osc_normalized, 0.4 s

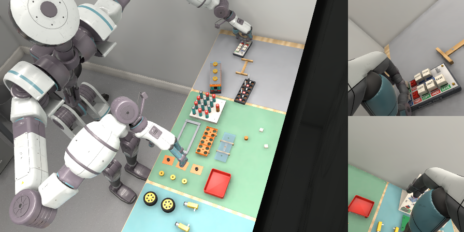R 627 -123 407, 0 0 -100, 100 0 0, 119, tips 21 -14 152, 30 130 154, 6 130 155. L 455 867 31, 5 13 -99, -98 -18 -7, 0, tips 23 -51 132, 29 -64 133, 9 -54 82. Base. Camera 1128 -562 1558, -40 42 -82, 83 54 -14

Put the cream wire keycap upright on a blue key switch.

[0.000, 0.000, 0.000, 0.000, 0.000, 0.000, -1.00, 0.000, 0.000, 0.000, 0.000, 0.000, 0.000, 0.000, 0.000, 0.000, 0.026, -0.035, 0.284, 0.000, 0.000, 0.000, 1.00, -0.023, 0.202, 0.093, -0.039, -0.207, 0.092, 0.000, -0.006, 0.072, 0.000, 0.000, 0.000]
